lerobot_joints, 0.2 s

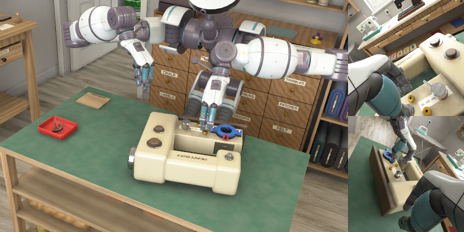R joints 125 45 -62 110 96 -79 3, 687 -70 205, 0 0 -100, 46 89 0, 5, tips 22 40 153, 24 77 155, 9 54 93. L joints 149 55 -99 120 69 -86 80, 722 214 144, 2 1 -100, -96 -27 -2, 29, tips 22 -32 153, 34 -81 154, 9 -81 154. Torso joints 278. Base. Camera 1873 537 874, -80 -31 -52, -41 91 8
{"right_j1.pos": 124.6, "right_j2.pos": 45.3, "right_j3.pos": -61.9, "right_j4.pos": 109.9, "right_j5.pos": 95.8, "right_j6.pos": -78.8, "right_j7.pos": 3.5, "right_grip.pos": 4, "right_thumb_x.pos": 21.7, "right_thumb_y.pos": 40.1, "right_thumb_z.pos": 153.0, "right_index_x.pos": 23.5, "right_index_y.pos": 76.8, "right_index_z.pos": 155.3, "right_middle_x.pos": 8.7, "right_middle_y.pos": 54.4, "right_middle_z.pos": 92.8, "left_j1.pos": 149.0, "left_j2.pos": 55.4, "left_j3.pos": -98.7, "left_j4.pos": 120.3, "left_j5.pos": 68.8, "left_j6.pos": -85.5, "left_j7.pos": 80.4, "left_grip.pos": 24, "left_thumb_x.pos": 21.6, "left_thumb_y.pos": -32.1, "left_thumb_z.pos": 152.7, "left_index_x.pos": 33.9, "left_index_y.pos": -80.9, "left_index_z.pos": 154.4, "left_middle_x.pos": 9.0, "left_middle_y.pos": -81.5, "left_middle_z.pos": 154.1, "t1.pos": 278.4, "forward.pos": 0.0, "left.pos": 0.0, "turn_left.pos": 0.0}

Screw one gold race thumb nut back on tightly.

{"right_j1.pos": 124.5, "right_j2.pos": 45.3, "right_j3.pos": -61.9, "right_j4.pos": 109.9, "right_j5.pos": 95.8, "right_j6.pos": -78.8, "right_j7.pos": 3.5, "right_grip.pos": 4, "right_thumb_x.pos": 21.9, "right_thumb_y.pos": 40.2, "right_thumb_z.pos": 153.0, "right_index_x.pos": 23.5, "right_index_y.pos": 76.9, "right_index_z.pos": 155.3, "right_middle_x.pos": 8.7, "right_middle_y.pos": 54.5, "right_middle_z.pos": 92.3, "left_j1.pos": 148.9, "left_j2.pos": 55.4, "left_j3.pos": -98.8, "left_j4.pos": 120.4, "left_j5.pos": 68.6, "left_j6.pos": -85.4, "left_j7.pos": 80.3, "left_grip.pos": 23, "left_thumb_x.pos": 21.6, "left_thumb_y.pos": -34.9, "left_thumb_z.pos": 152.8, "left_index_x.pos": 33.9, "left_index_y.pos": -80.8, "left_index_z.pos": 154.5, "left_middle_x.pos": 9.0, "left_middle_y.pos": -81.3, "left_middle_z.pos": 154.0, "t1.pos": 278.4, "forward.pos": 0.0, "left.pos": -0.1, "turn_left.pos": 0.0}
